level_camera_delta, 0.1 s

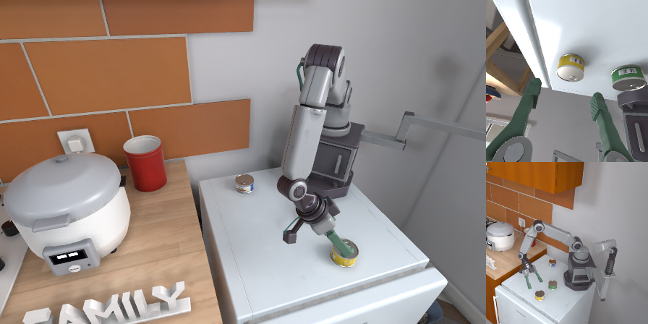R 241 523 456, 62 78 11, -16 -1 99, 84. Camera 627, 1 56 83, 100 -2 0

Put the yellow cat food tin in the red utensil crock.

R503514497499496494500
